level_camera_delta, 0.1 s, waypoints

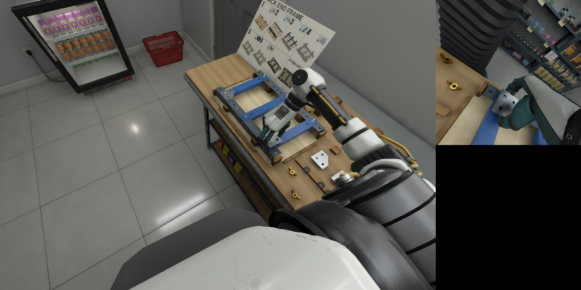R 201 614 418, -2 100 -3, -86 -3 -51, 57, tips 15 12 125, 24 84 126, 7 84 125, -10 42 59, -21 41 54. Base. Head -26 57. Camera 709, 0 84 54, 100 0 0

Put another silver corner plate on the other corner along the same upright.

R501503500500500500486t500506499i500497500m500497500r500500500l500500500 B500500500 E500499
